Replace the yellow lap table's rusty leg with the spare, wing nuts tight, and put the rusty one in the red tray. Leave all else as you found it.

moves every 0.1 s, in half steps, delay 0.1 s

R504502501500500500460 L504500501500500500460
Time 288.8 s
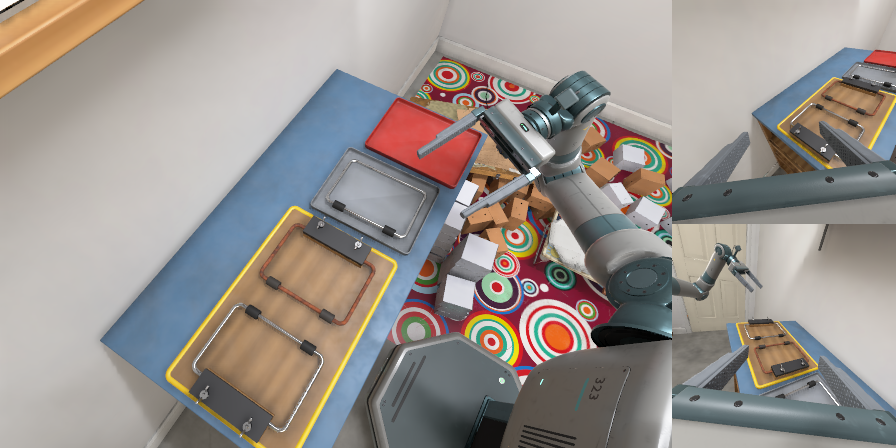C564 R553625332417536458453493588128e653674371 L445632217473557578595501532128e485661120

R500488506496504491460 L515504516501504496460
R496466517492510475460e508386551 L533510541500510490460
R489458536490520465460e521336563 L546516561502516484460
R481468557491530461460e530322555 L552518571500518484460
R478486571495538462475 L555518569500520484482
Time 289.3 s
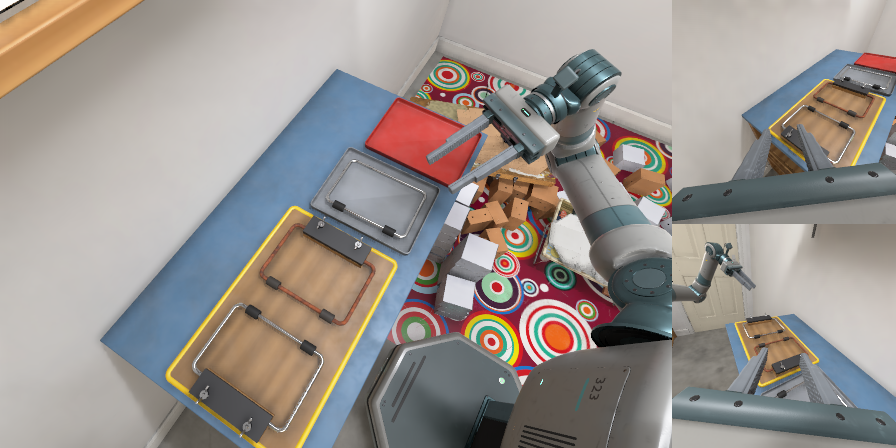C564 R551620335420546462458503591048e654661377 L450634224480558579596495527037e483661123

R476494579497542464500 L557518570500520484500
R468516595501550465500 L566524583499526481500
R456544617504558466500 L581530603497534481500e467528589
R448572631507564471500 L595536621491540479500e459524615
R447588637508564477500 L602538629488544483500e459520632
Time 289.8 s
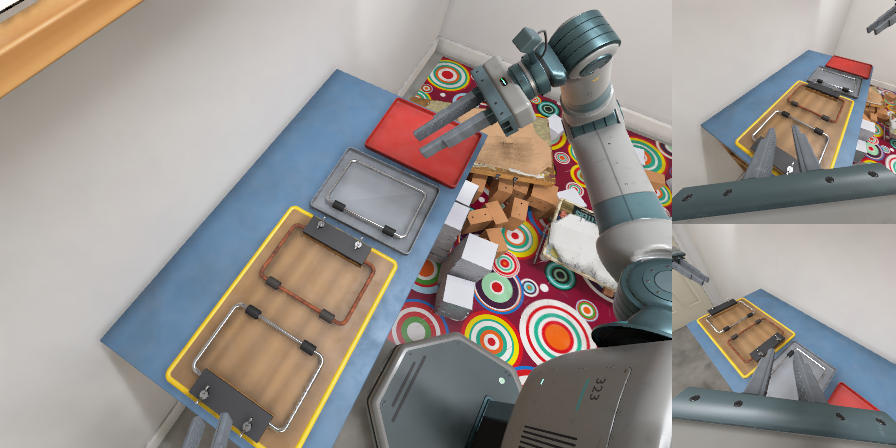C564 R544623353427567487493510599034e652639384 L463639241503560580598483509030e477664136

R448596633508562484500 L604538627483546487500e461510641
R449600628509558490500 L603540625479546493500e465502648
R450604624510554492500 L601540622476544498500e471492656
R451602620510548494500 L599542622472544503500e472466645
R460588603509540496500 L595542621468542511500e475444642
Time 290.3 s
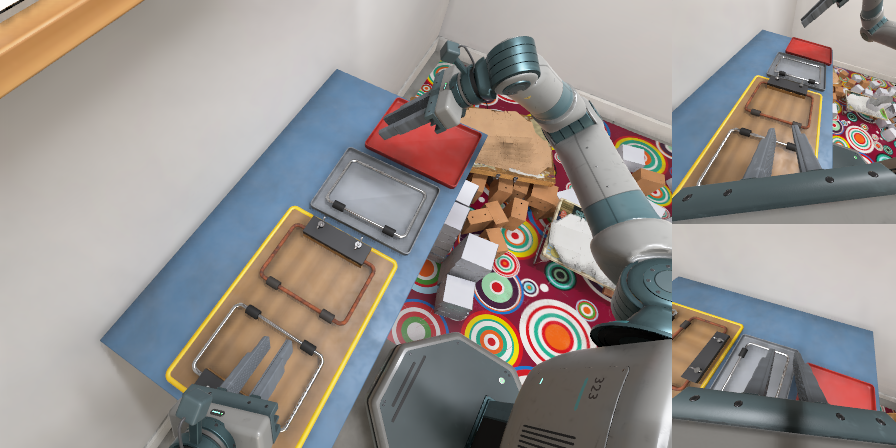C564 R532642381436574520535504594034e644642384 L484648268532570564595475481030e468665167

R467572580508532500500 L593542620467540516500e476418636
R481546553506522501500 L590544619466536522500e484404645
R491526527 L588544619464534528500e493388645
L582544617463530534500e510376659
L580542617461528540500e527364664
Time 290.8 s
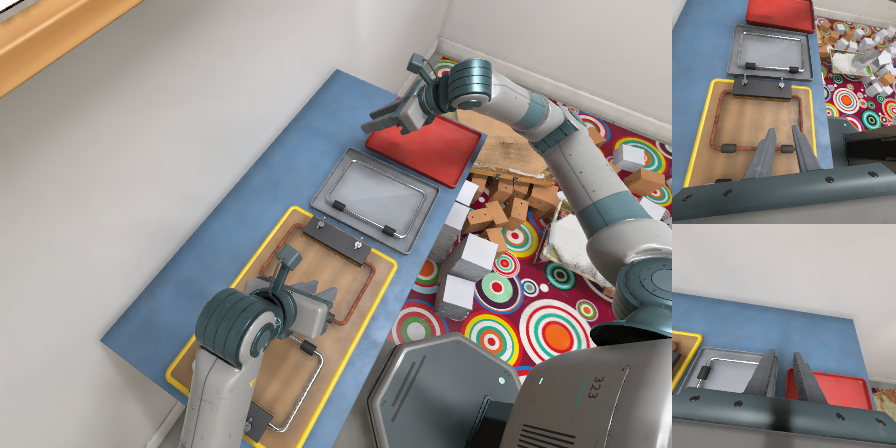C564 R526654394442574534551500586034e639648383 L503657293536587534589479460030e464649200

L576542616462522546500e551364674
R502502500 L572540615463518548500e574364671
L560534600470514546500e582390649
L546524582478510540500e579414619
L528516552487504528500e554446571
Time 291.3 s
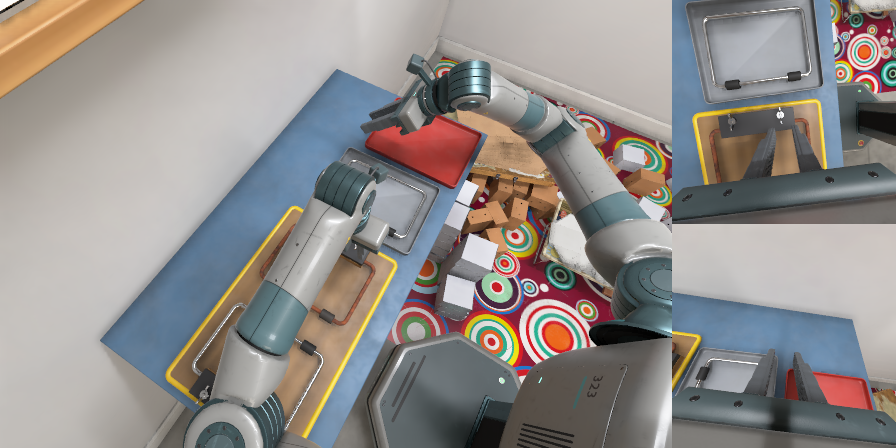C564 R526654394442574535551500586034e638649383 L517665316509599504586494450030e476621237

Le527468532
L506504510
L503502503501500502500
hold
hold
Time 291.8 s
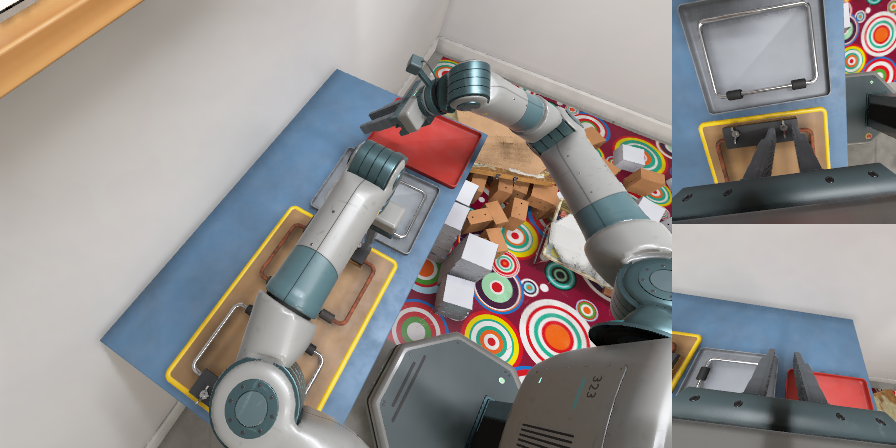C564 R526654394442574535551500586034e638649384 L520667321500600500586500449030e484613247

hold
hold
R504504501 L503502503
hold
hold
hold
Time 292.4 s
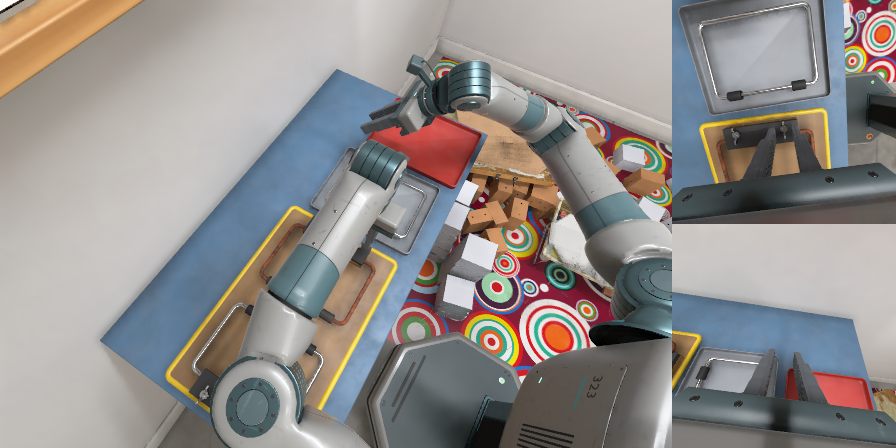C564 R526654394442574535551500586034e638649383 L520667321500600500586500449030e484613248

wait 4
L500516498
L500530498
L500542498
L502540499
L502528500
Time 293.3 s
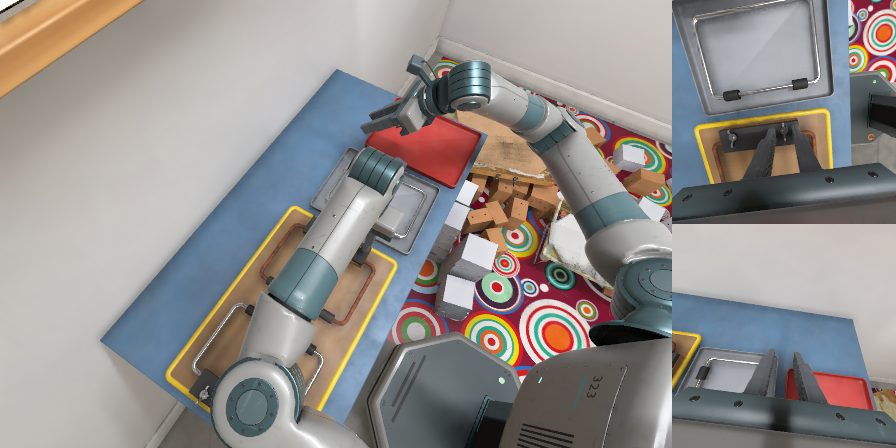C564 R526654394442574535551500586034e638649383 L520671321500600500586500449030e483615247

R504502501
hold
hold
L502502500500500500479
hold
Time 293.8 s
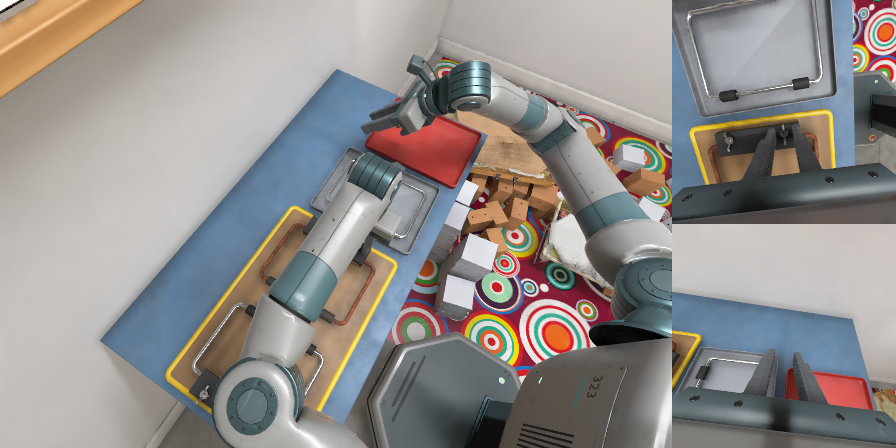C564 R527654394442574535551500586034e638649383 L520674321500600500586500449028e483617247

hold
hold
L502500500500500500495
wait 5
L502500500500454500500e493470488
L502500500500406500500
L502500500500368500500
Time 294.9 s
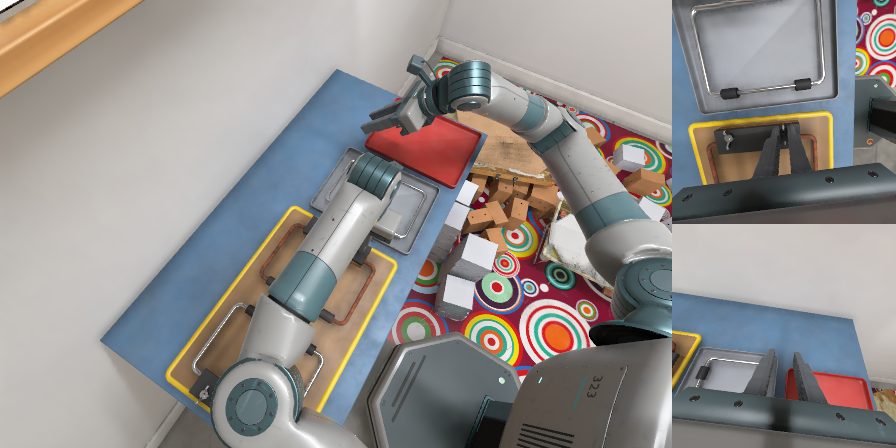C564 R526654394442574535551500586034e638649383 L520674321500600500591500460014e483617247

L502500500500356500500
L501500502500354500500
L501500502500354500500
L501500502500386500500
L501502502500432502500
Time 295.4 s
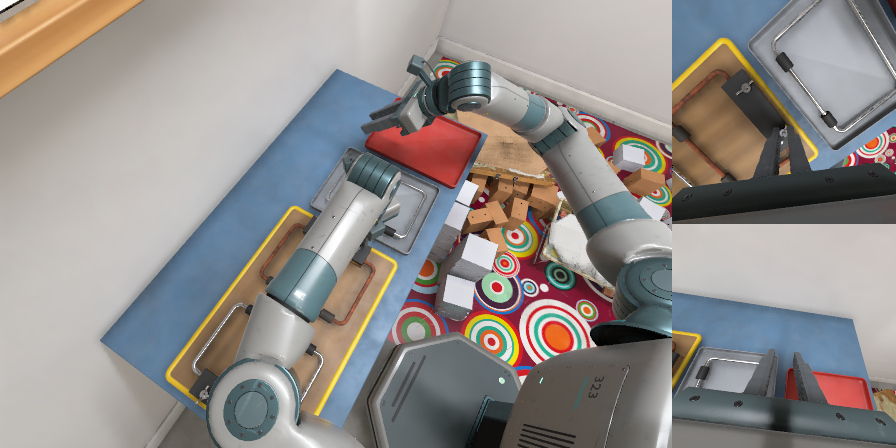C564 R527654394442574535551500586034e638649383 L520674321501600500582499557014e483612246

hold
hold
hold
hold
L500502502500500500523
hold
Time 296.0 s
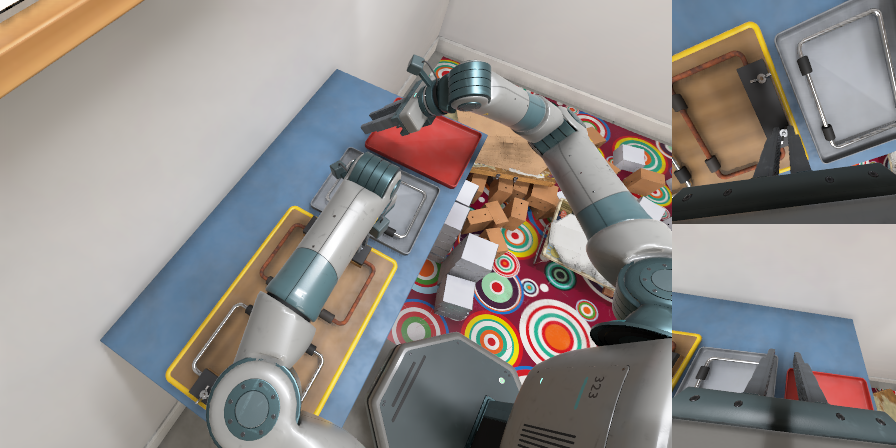C564 R527654394442574535551500586034e638649383 L520674321501600500569500572014e483611246

hold
L504500501
L509498498501502502500
L518496492501506502500
L530494487500510500500
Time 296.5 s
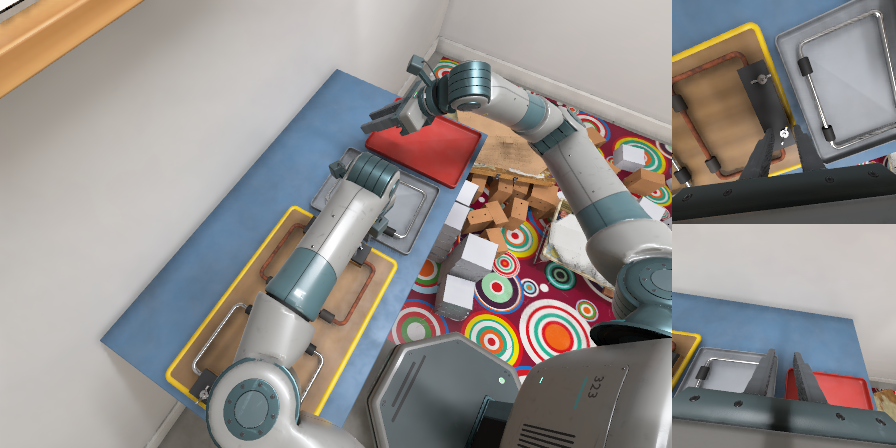C564 R527654394442574535551500586034e638649383 L520674321501600500569500572037e483611246

L540494487500514500500
L547498493500514500500
L546500505500514500500
L541500518500514500500
L529500532498514500500
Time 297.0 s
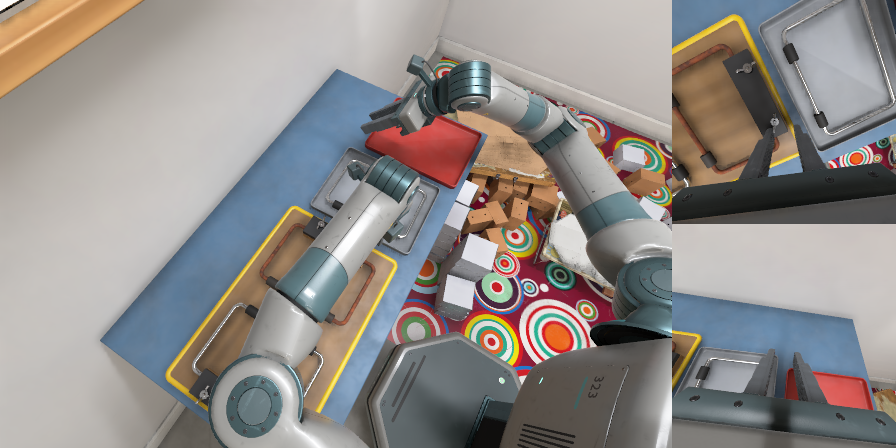C564 R527654394442574535551500586034e638649383 L527673319500600500575500566037e484611248

L514500543500514500500
L493502554500514500500
L472502555500514500500
L460502544500514500500
L457502524502514500500
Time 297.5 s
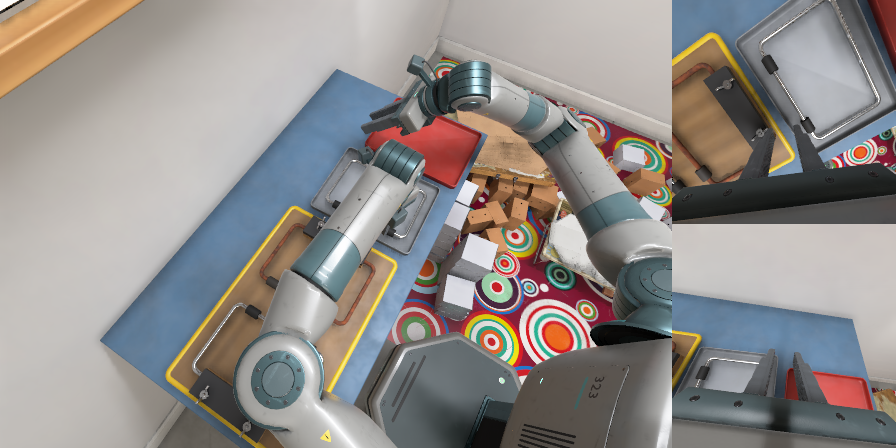C564 R527654394442574535551500586034e638649383 L529673327500600500581500558037e490611254

L458500502502514500500
L463500482502514500500
L473500468500514500500
L486502455500514502500
L508502442500514502500
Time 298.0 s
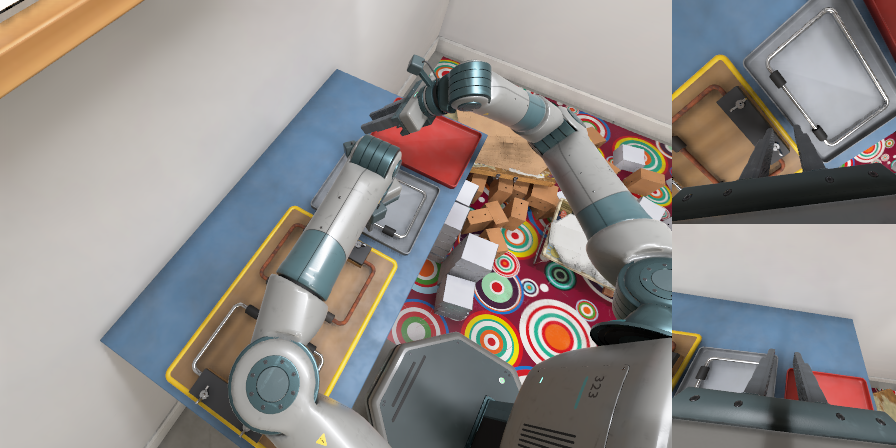C564 R527654394442574535551500586034e638649383 L520673328501600500587499550036e488611252

L526500436500514502500
L538500446500514500500
L546500464498514500500
L547500487498514500500
L546500505498514500500
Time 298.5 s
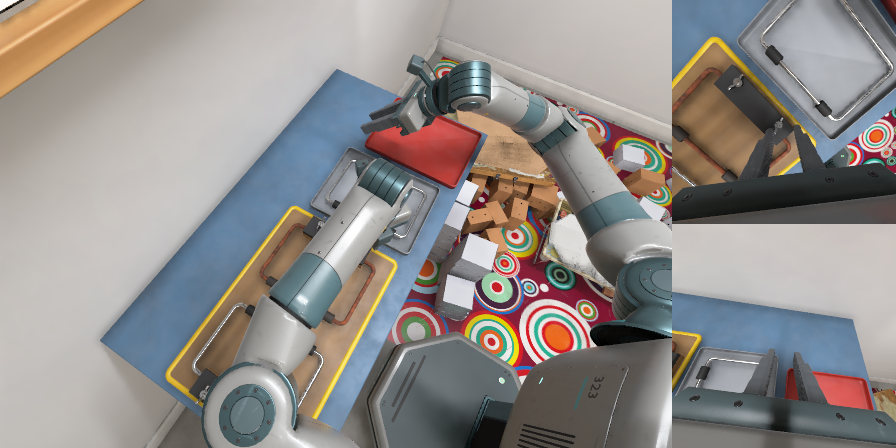C564 R526654394442574535551500586034e638649383 L524673317500600501591500541037e482611245

L538500522498514500500
L528500538500514500500
L509502554500514500500
L491502562500514500500
L476502554500514498500
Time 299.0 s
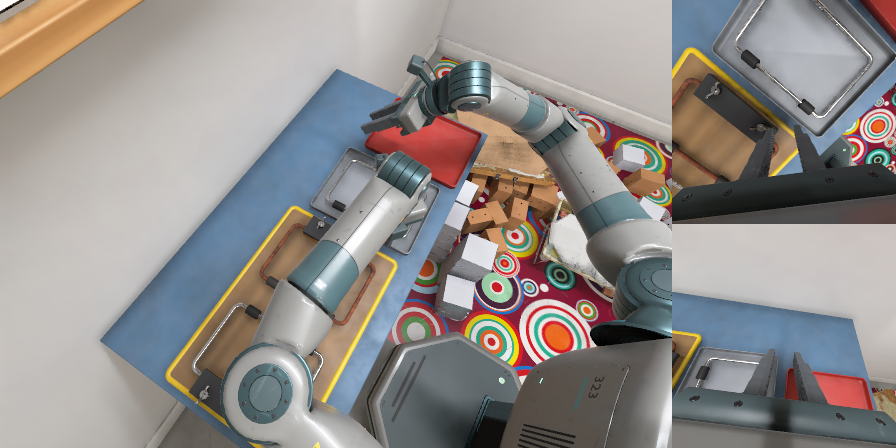C564 R527654394442574535551500586034e638649383 L530673322500600500595500531037e487611251

L467502539500514500500
L461500515502514500500
L462500497502514500500
L464500479502514500500
L472502464500514500500
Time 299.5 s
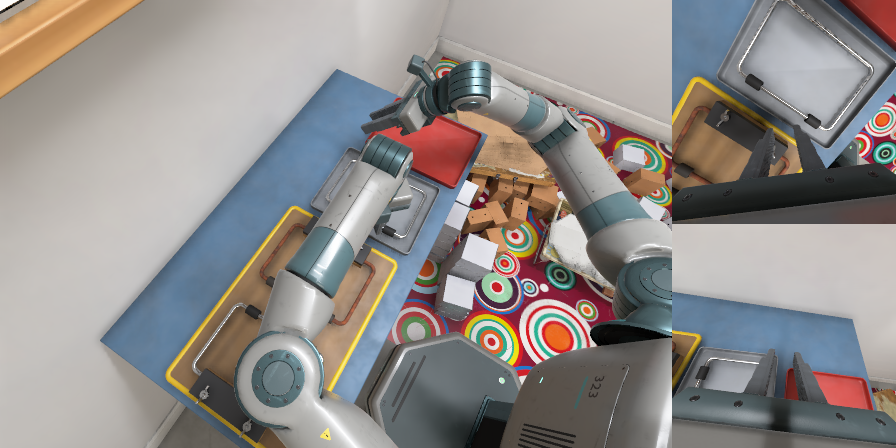C564 R527654394442574535551500586034e638649383 L524673328501600500598500521036e489612253

L489502444500514500500
L504500433500514502500
L520500437500514502500
L531500452498514500500
L540500473498514500500
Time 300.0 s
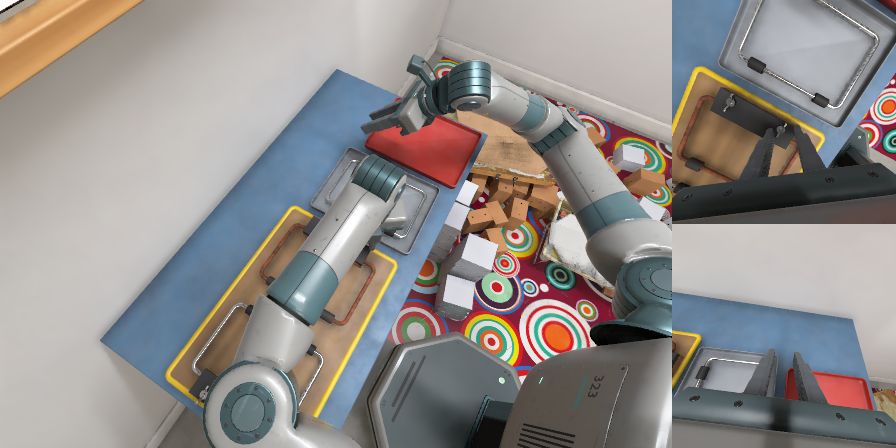C564 R527654394442574535551500586034e638649383 L522673318500600501599500511037e482612245

L546502491498514500500
L545500509498514500500
L538500528500514500500
L525500550500514500500
L511500563500514500500
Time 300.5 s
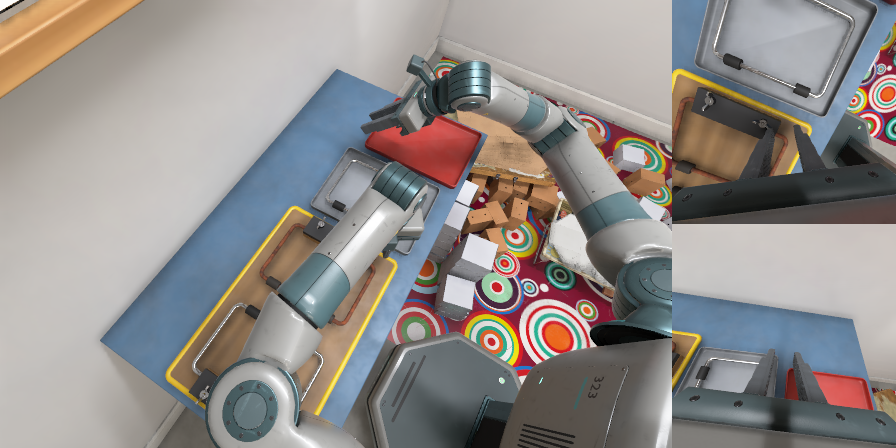C564 R527654394442574535551500586034e638649383 L529673316500600500600500501037e484612247

L495500561500514500500
L483502549502514500500
L468502527502514500500
L461502509502514500500
L459500492502514500500
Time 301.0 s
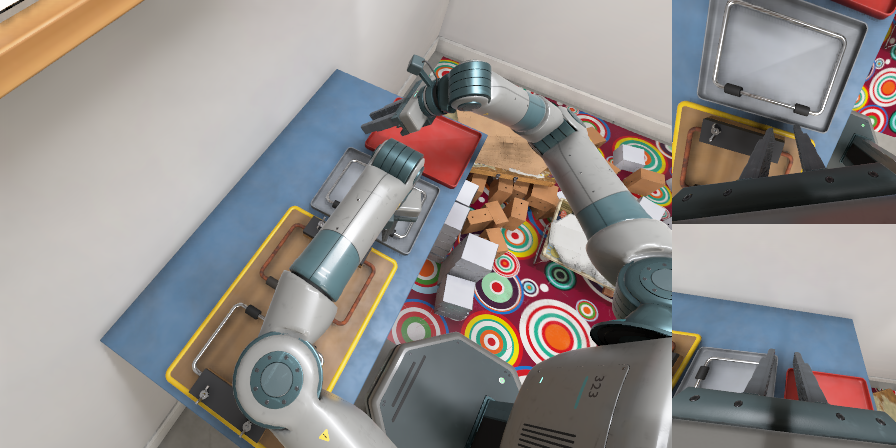C564 R527654394442574535551500586034e638649383 L528673326500600500600500491036e489612253

L463500476500514500500
L471500451500514500500
L481500435500514500500
L498500434500514500500
L514500446500514500500
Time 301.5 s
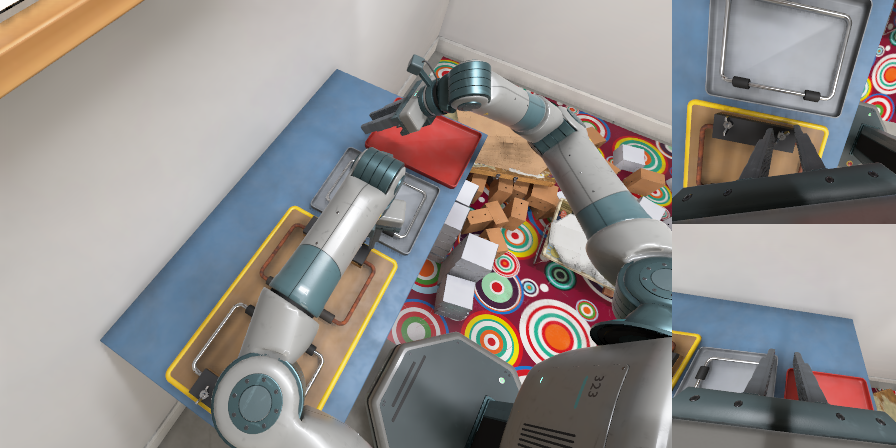C564 R527654394442574535551500586034e638649383 L521672320500600500598500481036e483612246

L530502464500514500500
L540502479498514501500
L544502497498514500500
L546500516498514500500
L540500539500514500500
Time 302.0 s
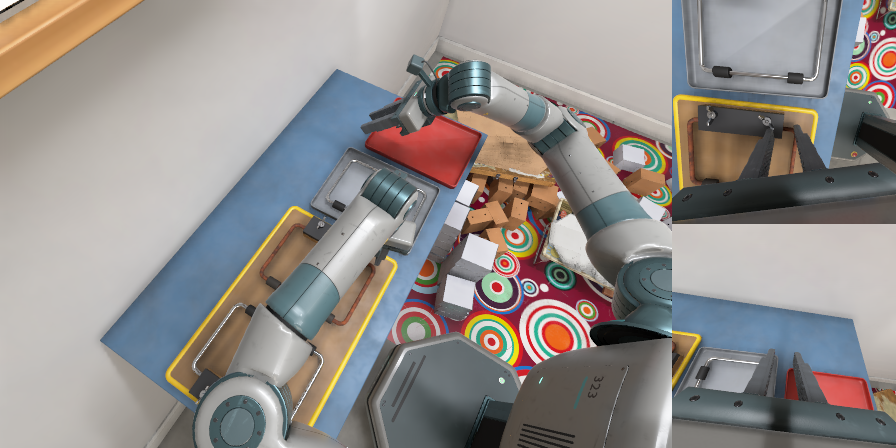C564 R527654394442574535551500586034e639649383 L525672313500600500596500471037e481612243

L531500555500514500500
L516500560500514500500
L499500553500514500500
L478502538500514500500
L466502522502514500500
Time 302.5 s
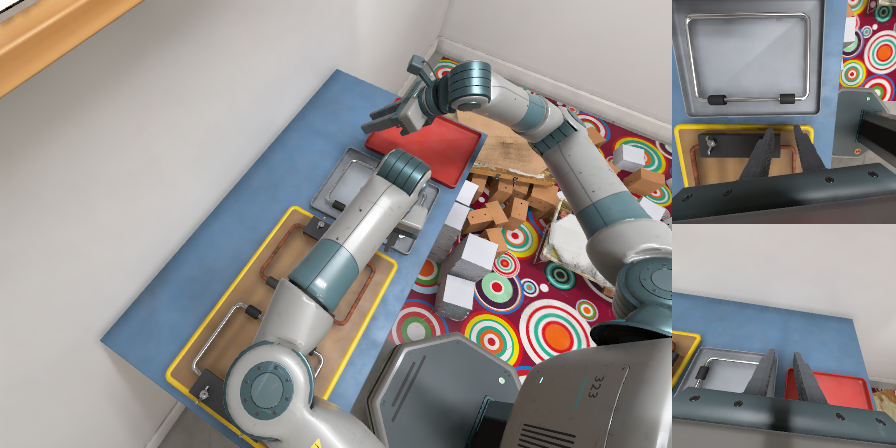C564 R527654394442574535551500586034e638649383 L531672322500600499592500461036e488612252

L459502506502514500500
L459502490502512500500
L469502474
L480504466
L483506479500502502500
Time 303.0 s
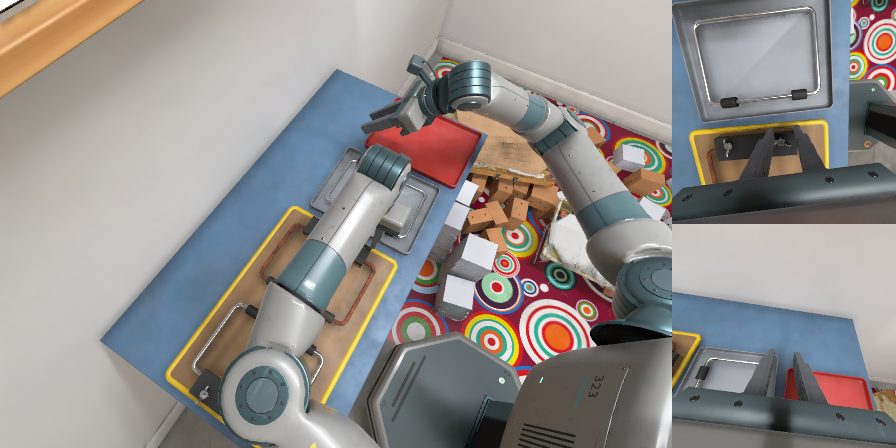C564 R527654394442574535551500586034e638649383 L523672323501600500588500453036e485613249

L483506494
hold
hold
hold
hold
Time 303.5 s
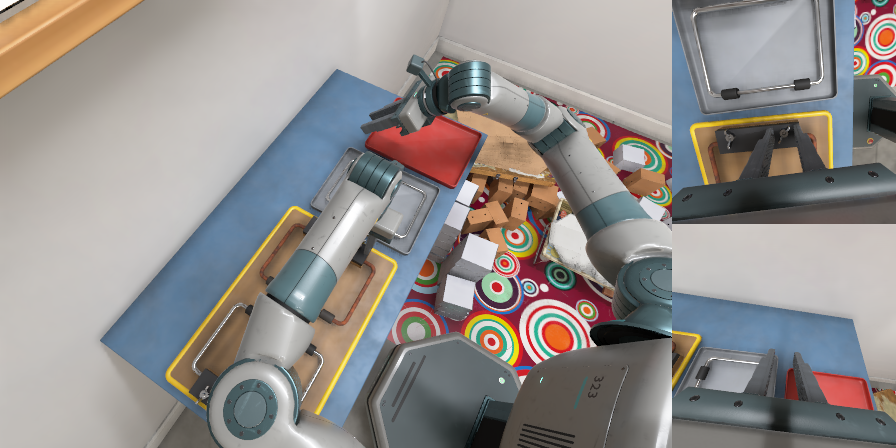C564 R527654394442574535551500586034e638649383 L520673321500600500588500452037e483613247

L502502500500498500464
L502502500500490500500
L502502500500458500500
L504502501500422500500
L504502501500394500500
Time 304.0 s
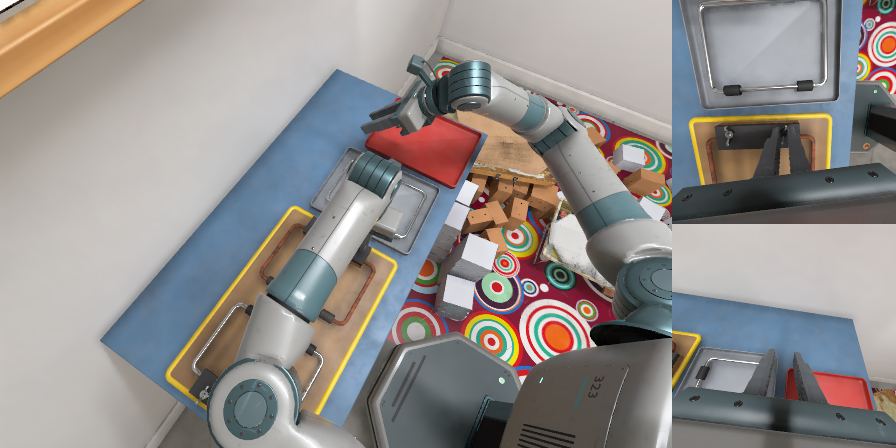C564 R527654394442574535551500586034e638649383 L520673321500600500593500464013e483613246

L504502501500384500500
L502500500500382500500
L502498500500388500500
L502496500500420500500
hold
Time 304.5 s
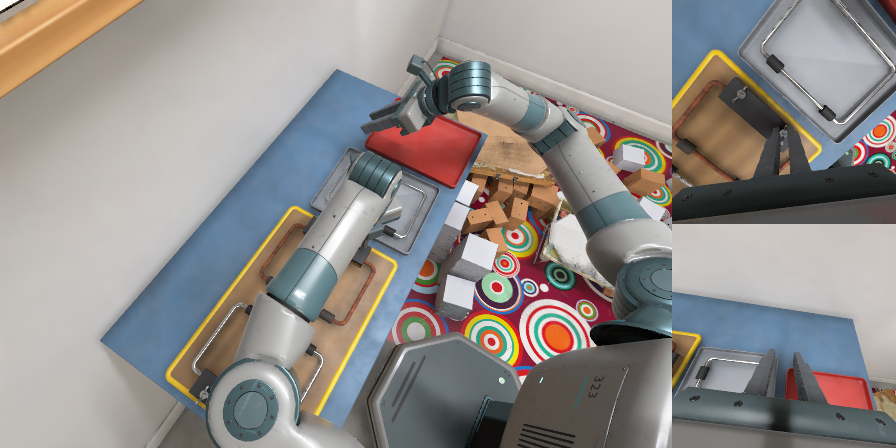C564 R527654394442574535551500586034e638649383 L520673321500600500590500543013e483612246

hold
hold
hold
L498482493
L489466479
L468464447
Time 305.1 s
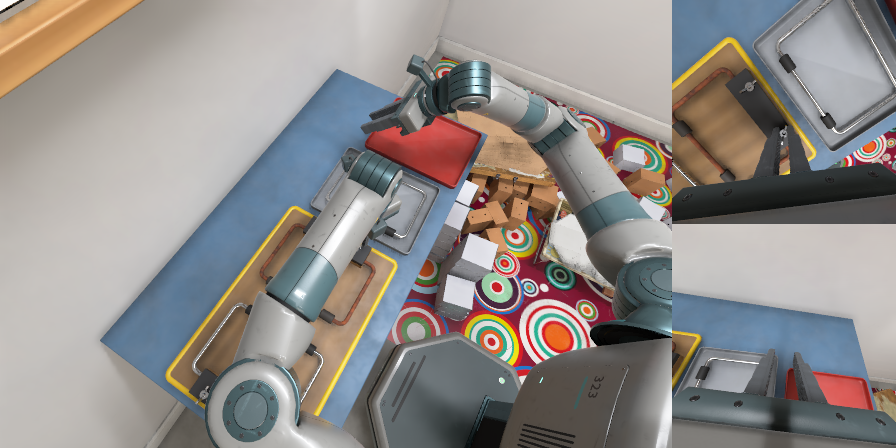C564 R527654394442574535551500586034e638649383 L520672321500600500585500552013e483611246

L450482413
L441514399
L444540401
L462560431
L481568462
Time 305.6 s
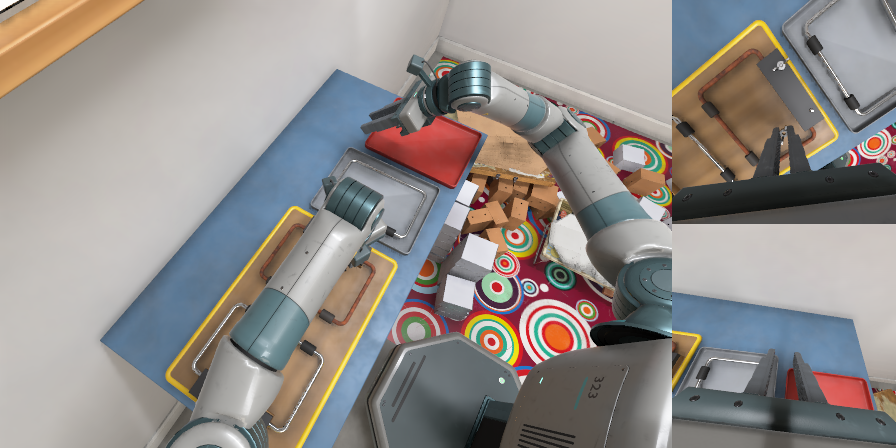C564 R526654394442574535551500586034e638649383 L510670305500600501585499552013e473610231

L495560486
L500544498
L502524500
hold
hold
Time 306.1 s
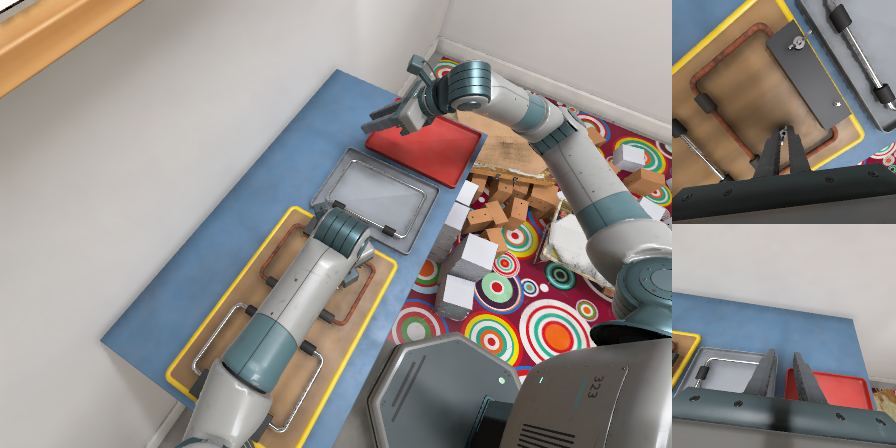C564 R527654394442574535551500586034e639649383 L507681300500600500585500552013e470617226

hold
L502502500498498500517
hold
L502502500
hold
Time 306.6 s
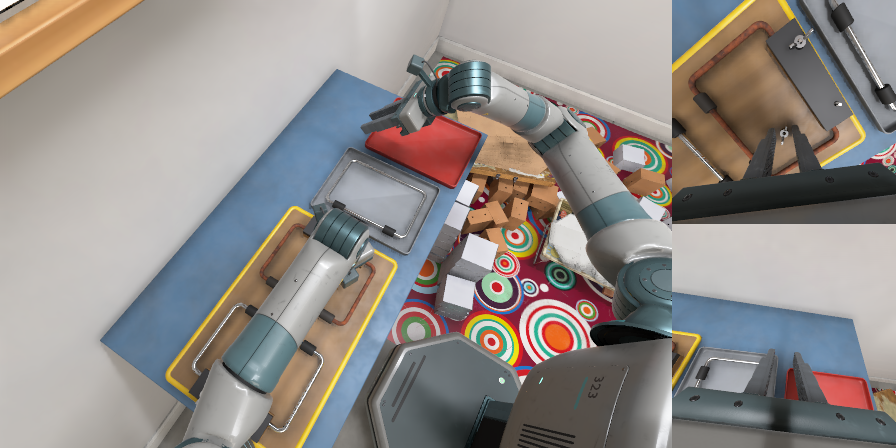C564 R527654394442574535551500586034e639649383 L507681300500600500585500553030e470617226

L502486500
L501462502
L497440520502516500500
L492434548502544500500
L482444578500574500500
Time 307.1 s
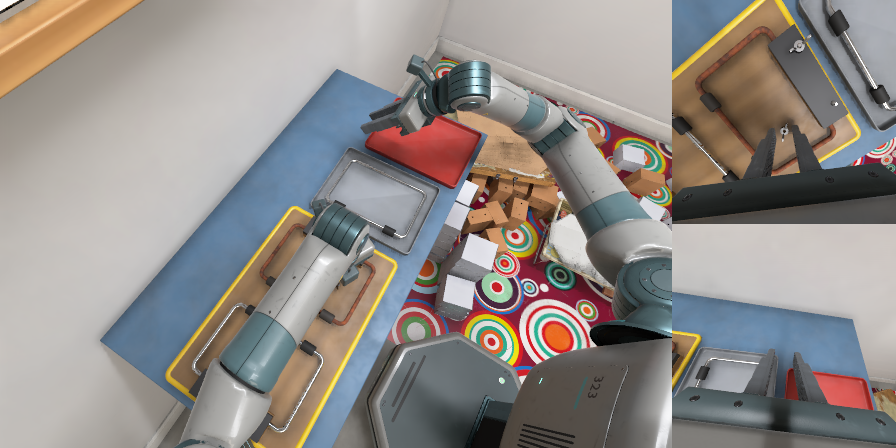C564 R527654394442574535551500586034e639649383 L507676301500600500586500552030e470614226

L477464601500596502500
L473480615500608502500
L470488618501612502500
L472492613502606500500
L477494591502588500500
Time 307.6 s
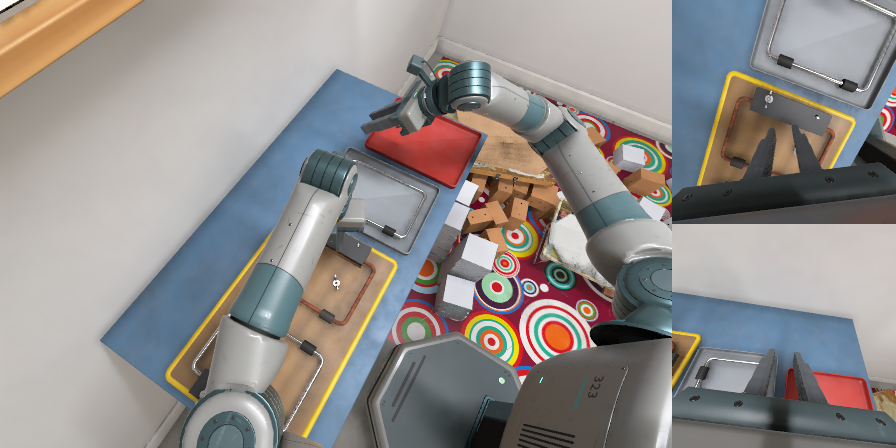C564 R527654394442574535551500586034e639649383 L502668320501600499599499489030e479611241

L485498568501564502500
L492498539501536502500
L498500518501516502500
hold
hold
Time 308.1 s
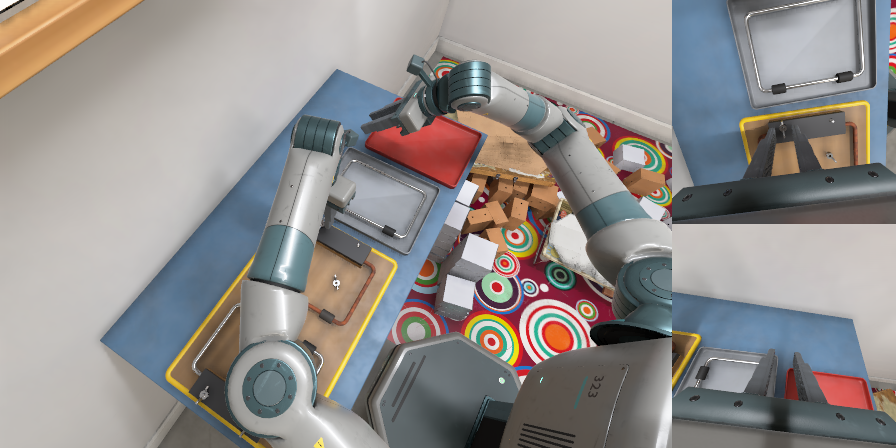C564 R527654394442574535551500586034e638649383 L499667334501600499585499448030e488610252

hold
hold
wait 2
L501516502
L501530502
L501540502
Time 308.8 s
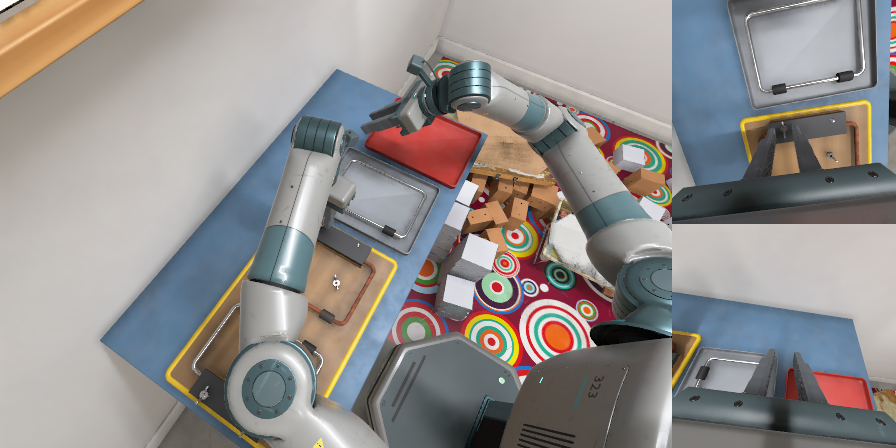C564 R527654394442574535551500586034e638649383 L498667334500600500585500448030e488611252

L502538500
L502526500
hold
hold
hold
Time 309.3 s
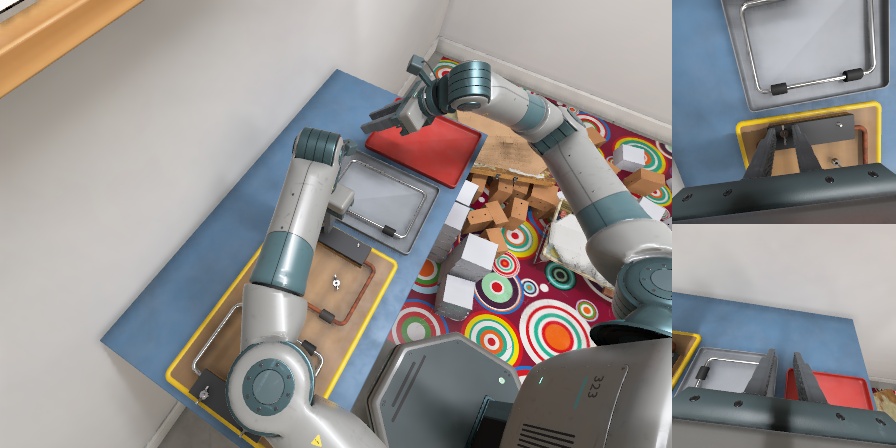C564 R527654394442574535551500586034e638649383 L498674334500600500585500448030e487614252

L502500500500500500479
hold
hold
hold
hold
L502500500500500500495
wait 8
L502500500500454500500
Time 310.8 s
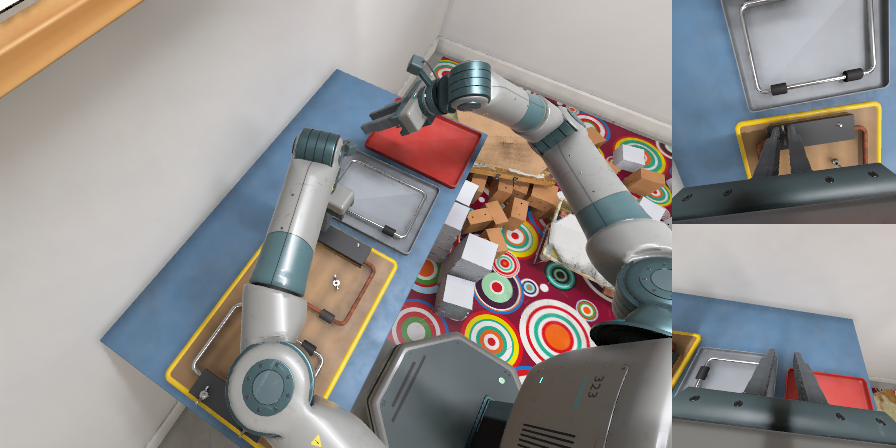C564 R527654394442574535551500586034e638649383 L498674334500600500585500448014e487614252

L502500500500406500500
L502500500500368500500
L502500500500356502500
L502500500500354502500
L502500500500354502500
